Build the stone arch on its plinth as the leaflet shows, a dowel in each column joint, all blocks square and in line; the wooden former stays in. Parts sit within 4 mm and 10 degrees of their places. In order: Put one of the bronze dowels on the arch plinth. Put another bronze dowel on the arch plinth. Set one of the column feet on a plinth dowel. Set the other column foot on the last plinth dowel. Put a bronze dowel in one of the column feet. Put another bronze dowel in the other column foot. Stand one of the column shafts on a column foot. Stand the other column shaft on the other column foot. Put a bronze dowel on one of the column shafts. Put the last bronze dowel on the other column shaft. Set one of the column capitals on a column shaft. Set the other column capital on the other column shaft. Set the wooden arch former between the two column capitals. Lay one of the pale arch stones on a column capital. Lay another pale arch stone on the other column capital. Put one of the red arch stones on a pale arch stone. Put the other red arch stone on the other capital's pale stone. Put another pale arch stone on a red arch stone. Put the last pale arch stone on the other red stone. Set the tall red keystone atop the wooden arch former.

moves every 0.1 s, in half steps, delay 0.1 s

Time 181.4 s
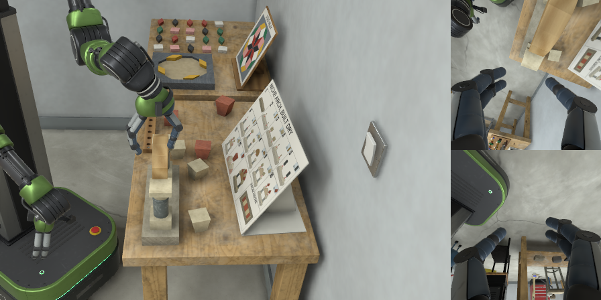C538 R376782483472595491530500405065t500458645i512540646m488540646e339676509 L465677478497599490594507534065t500542646i512460647m488460647e414649550

B507507500
B518517499
L505500503498500501500 B529528499
B536534499
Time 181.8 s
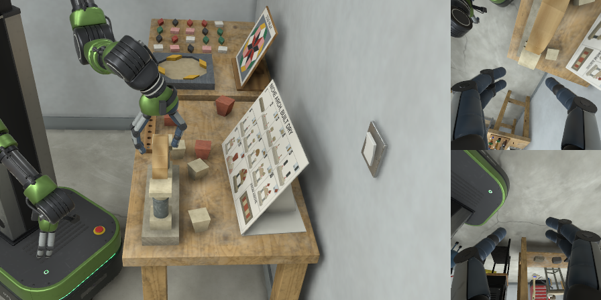C538 R384782484472596492530500404065t500458645i512540646m488540646e348676510 L472677478497599490594506533065t500542646i512460646m488460647e423649551

B538536499
B533531498
B523522499
B510510500
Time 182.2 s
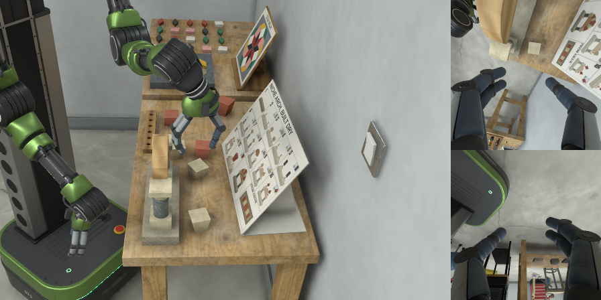C538 R403782487471595491529500404065t500458645i512540646m488540646e364676512 L493678481495599490594508533065t500542646i512460646m488460647e439649554

hold
hold
hold
hold
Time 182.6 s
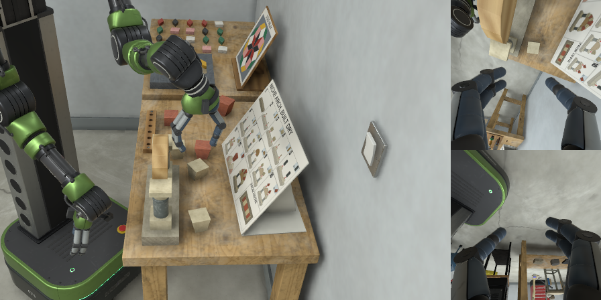C538 R402782487472596492529500404065t500458645i512540646m488540646e366676513 L491676481497599490594506533065t500542646i512460647m488460647e442650554

hold
hold
hold
hold
